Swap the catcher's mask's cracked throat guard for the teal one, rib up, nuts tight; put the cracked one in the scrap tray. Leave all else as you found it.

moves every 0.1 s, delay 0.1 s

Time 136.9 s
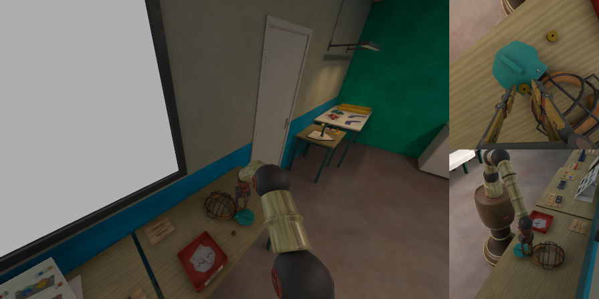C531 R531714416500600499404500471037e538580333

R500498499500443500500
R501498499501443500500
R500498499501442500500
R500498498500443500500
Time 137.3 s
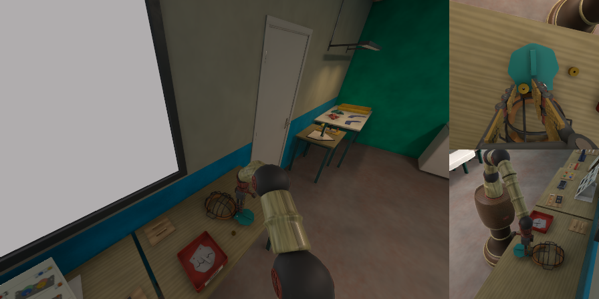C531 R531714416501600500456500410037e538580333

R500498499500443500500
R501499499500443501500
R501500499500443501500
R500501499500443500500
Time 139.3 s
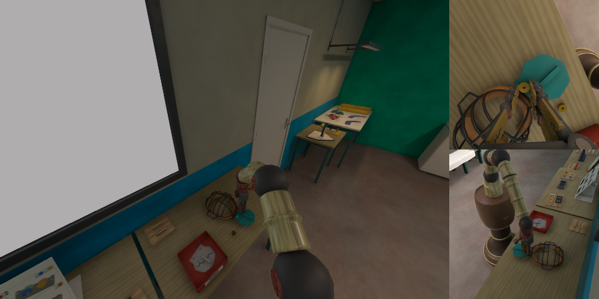C531 R531715416501600500517500401024e538580333

R501500498500557500500
R501500498500558500500
R501500498500558500500
R500500499500557500500
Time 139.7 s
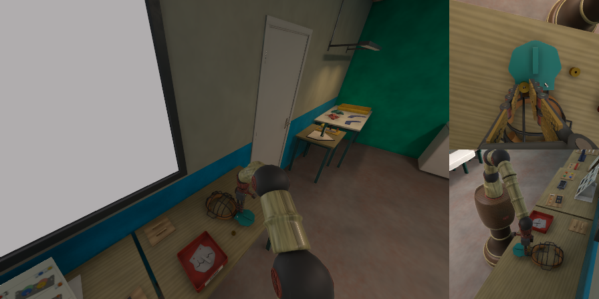C531 R531715416500600500439500421024e538581333

R500500498500557500500
R499500498500557500500
R499500499500557500500
R499500499500557500500
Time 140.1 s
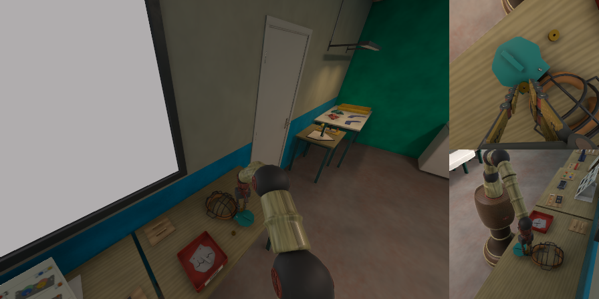C531 R531715416500600500400500491024e538581334

R500500499500557500500
R500500499500557500500
R499500499500558500500
R499500500500558500500
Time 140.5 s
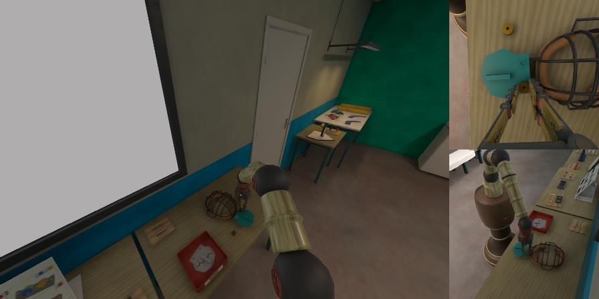C531 R531715416500600500426500567024e538581334

R499500500499557500500
R500500499500557500500
R500500499500557500500
R500500499499557500500
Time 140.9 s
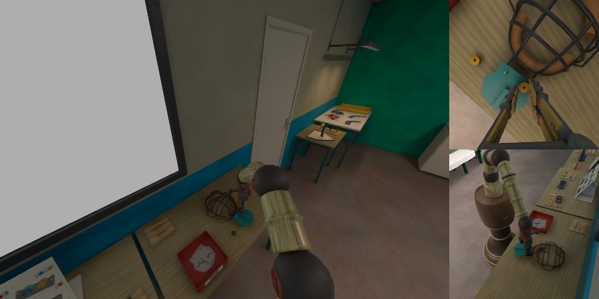C531 R531715416500600500499500600024e538580334

R500500499499557500500
R500500499500557500500
R500500499500557500500
R500500499499554500500
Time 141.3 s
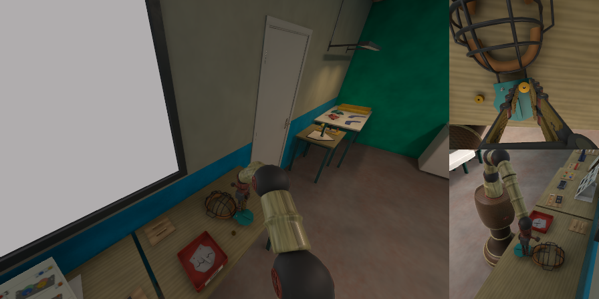C531 R531715416500600501572500569024e538580334

R501500499499535500500
hold
R501500499500502500500
hold
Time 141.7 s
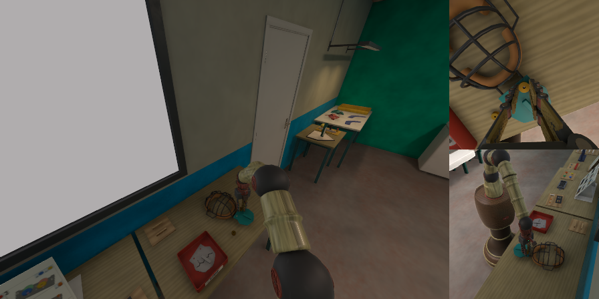C531 R531715416500600501594500534024e538580334

hold
R501499499500499500513
R501498499
hold
R501498499500500500500
hold
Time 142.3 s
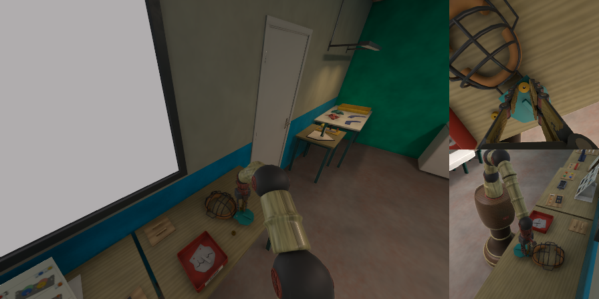C531 R531716416500600500594500535028e538580333

hold
hold
R500497499500480500500
R500497499500461500500
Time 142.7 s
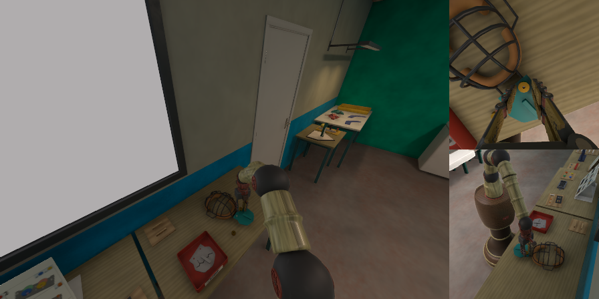C531 R531715416500600500594500534037e538580333

R500496499500452500500
R500496499500452501500
R501498499500452501500
R501500499500451500480
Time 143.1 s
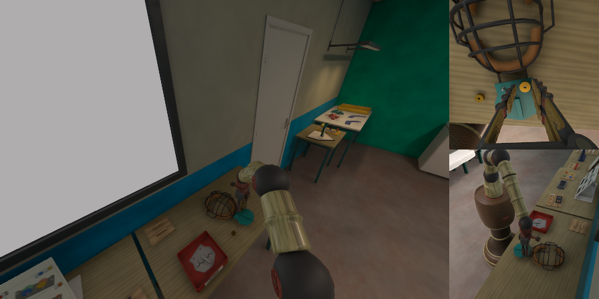C531 R531715416500600500557500582037e538580333

R501501499500451500500
R500500499500455500500
R500499499500471500500
hold
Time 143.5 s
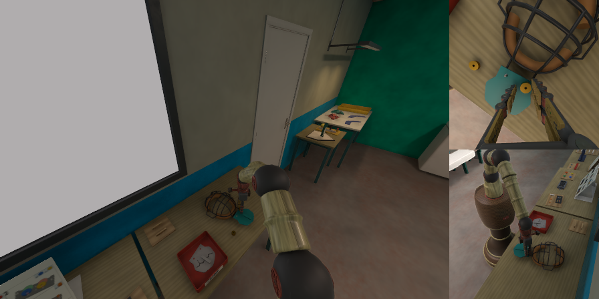C531 R531715416500600500492500600036e538580333

hold
hold
hold
R501499499500521500500
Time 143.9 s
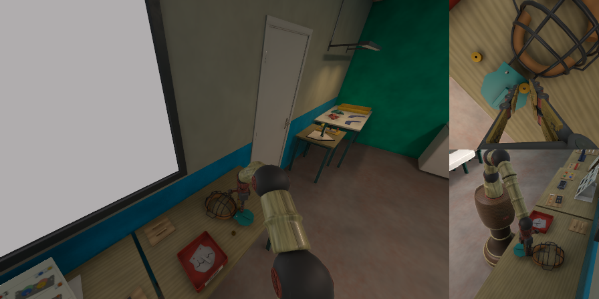C531 R531715416500600500482500598025e538581333

R501500499500538500490
R501500499500531500500
hold
hold
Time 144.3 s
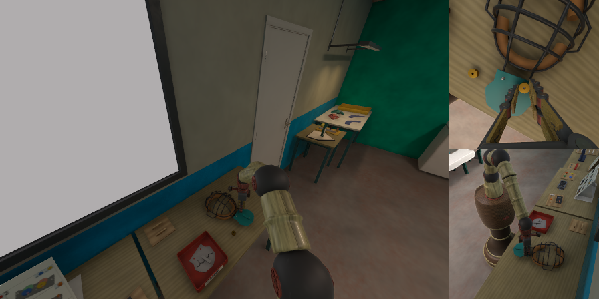C531 R531715416500600500518500598024e538581334

hold
hold
R500500499500521500500
R500500499500539500500
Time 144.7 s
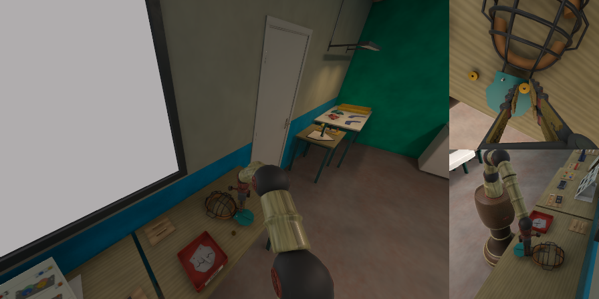C531 R531715416500600500520500598024e538581334

R501500499500531500500
R501500499500513500500
hold
hold
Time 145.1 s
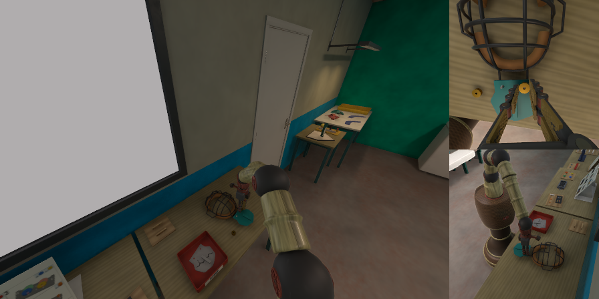C531 R531715416499600500554500584024e538581334

hold
R501500499500511500500
R501500499500520500500
R501500499500517500500
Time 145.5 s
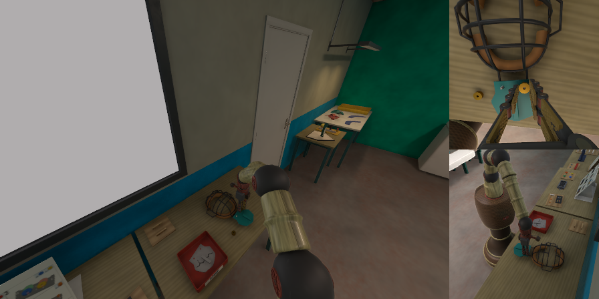C531 R531715416499600500562500578024e538581334

hold
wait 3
R501498499500500500500
hold
hold
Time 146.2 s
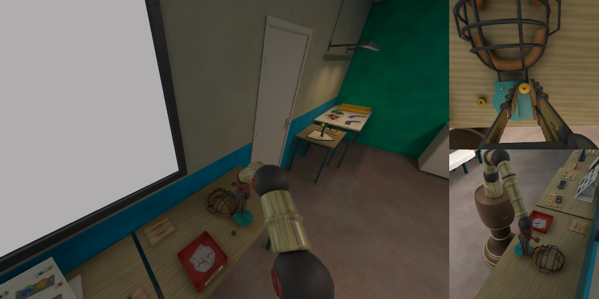C531 R531715416499600500570500571024e538580333

hold
R500498499500500500513
hold
hold
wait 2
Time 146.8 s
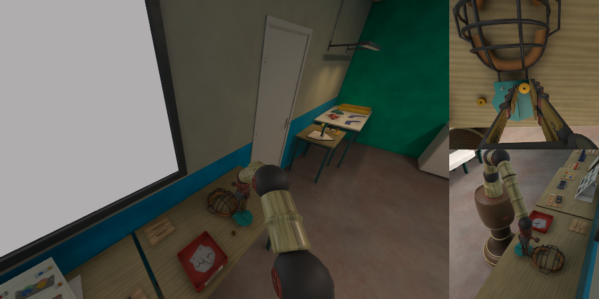C531 R531715416499600500570500571028e538580333

hold
hold
hold
R500490497500497500503
R498482493500491500500
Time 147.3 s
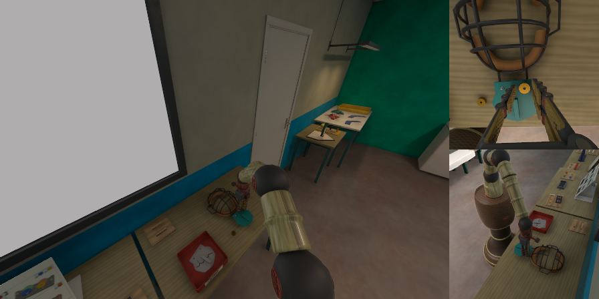C531 R531715416499600500570501571037e538580333

R494481483501475500500
R490489472500459500500
R488495469500450500500
R488498472500447500500
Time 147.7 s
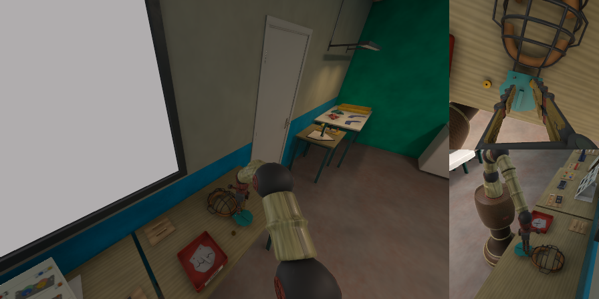C531 R528710408500600500534500594040e537574328

R490499475500447500500
R491500476499447500500
R491499477499447500500
R491499477499447500500
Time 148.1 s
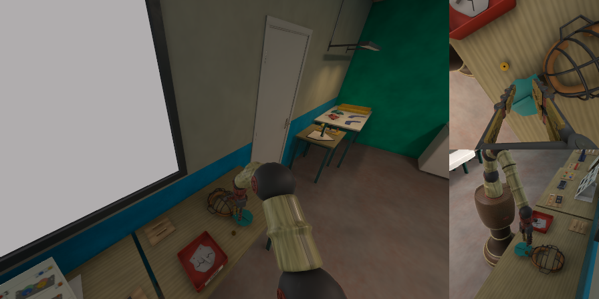C531 R523710398500600500460500591040e535570322

R492500476500447501500
R492500476500447501500
R491501476500447500500
R491504477500447500500
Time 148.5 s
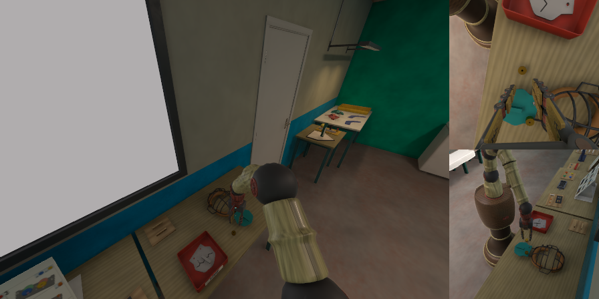C531 R520710389500600500407500538040e534566317

R493512480499450500500
R496518486499456500500
R499521493499466500500
R500517498500477501500
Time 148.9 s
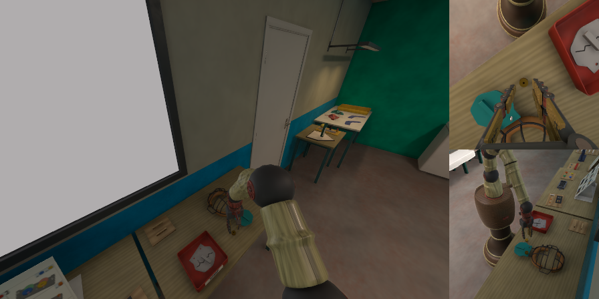C531 R517717382501600499404500471040e531567315

R501508500500488501500
hold
hold
hold
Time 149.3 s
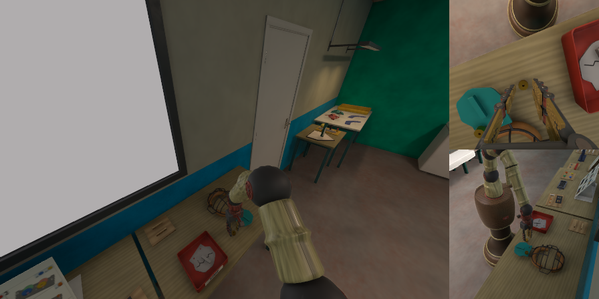C531 R517720382500600499410500457040e531569317

R501499499
hold
hold
hold
hold
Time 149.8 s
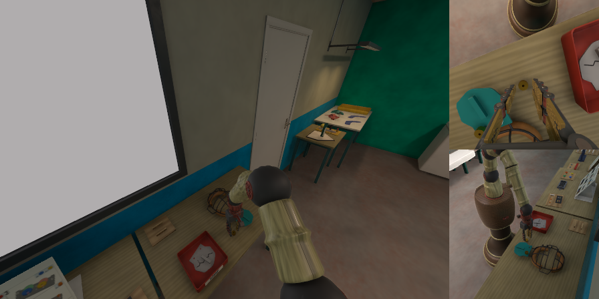C531 R517720382500600499410500457040e531569318

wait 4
R502505501
R503511502501500500482
R502513501
R501509500
R501505499500500500500
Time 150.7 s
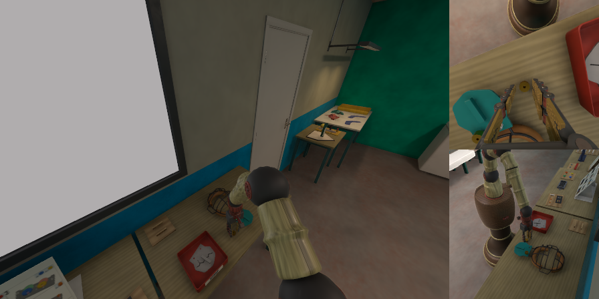C531 R517724382500600500410500457040e531572320

hold
hold
hold
hold
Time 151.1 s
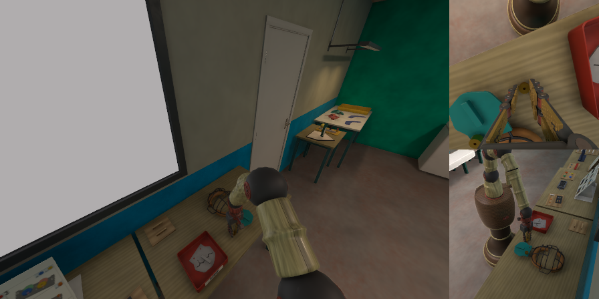C531 R517726382500600500410500457025e530573321

R501498499500500500496
hold
hold
hold
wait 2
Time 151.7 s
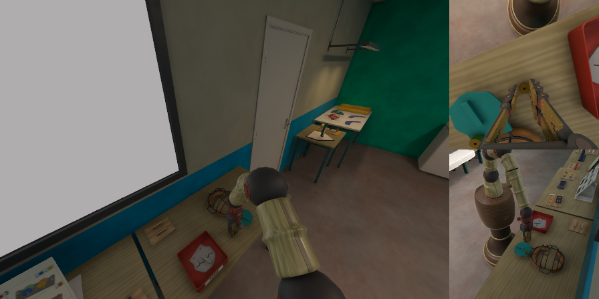C531 R517726382500600500410500457024e530573321

hold
R500488499500492500500
R500478499500482500500
R501472500500467500500
R502474499500454500500
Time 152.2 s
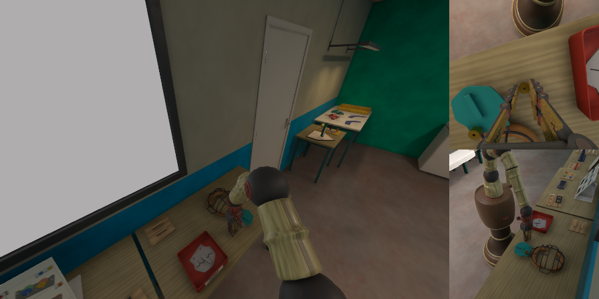C531 R517722382500600500416500446024e531570318

R502477502500448500500
R502479504500447500500
R502483508499446500500
R503486511499446500500
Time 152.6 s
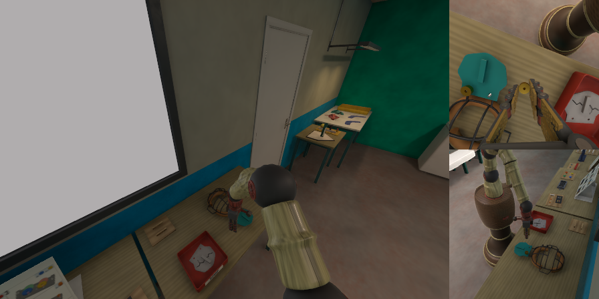C531 R517712384501600500470501405024e532565314

R504490514500446500500
R504493516500446501500
R505496517500446501500
R505499519501447500500
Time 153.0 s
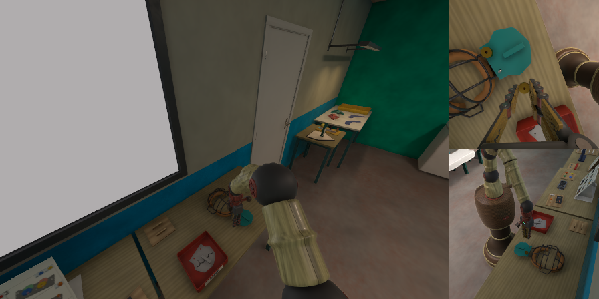C531 R518708389501600500546499411024e533565316

R506500521501448500500
R505500521501450500500
R505500519500460501500
R504499516500473500500
